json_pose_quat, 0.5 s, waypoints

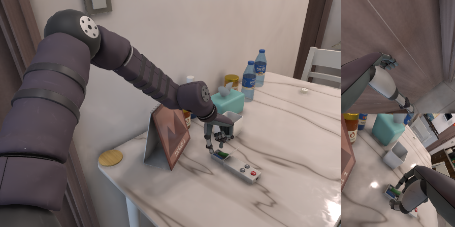R 294 -766 58, -15 6 -99, 12 -99 -8, 18, tips 15 19 139, 15 69 142, 7 35 80, -9 32 70, -22 32 63. L 489 -34 293, 0 0 -100, -100 0 0, 114, tips 15 24 137, 21 -109 141, 4 -109 141, -13 -110 136, -28 -111 118. Camera -197 -266 610, 72 -47 -51, -57 -82 -5
{"right": {"position": [0.294, -0.766, 0.058], "rotation": [0.035, -0.995, -0.063, 0.073], "gripper": 0.018, "thumb": [0.015, 0.019, 0.139], "index": [0.015, 0.069, 0.142], "middle": [0.007, 0.035, 0.080], "ring": [-0.009, 0.032, 0.070], "little": [-0.022, 0.032, 0.063]}, "left": {"position": [0.489, -0.034, 0.293], "rotation": [0.000, 0.707, -0.707, -0.001], "gripper": 0.114, "thumb": [0.015, 0.024, 0.137], "index": [0.021, -0.109, 0.141], "middle": [0.004, -0.109, 0.141], "ring": [-0.013, -0.110, 0.136], "little": [-0.028, -0.111, 0.118]}}

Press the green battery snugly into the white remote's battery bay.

{"right": {"position": [0.270, -0.770, 0.054], "rotation": [0.036, -0.995, -0.063, 0.073], "gripper": 0.017, "thumb": [0.015, 0.019, 0.140], "index": [0.015, 0.065, 0.140], "middle": [0.007, 0.035, 0.079], "little": [-0.022, 0.032, 0.062]}}
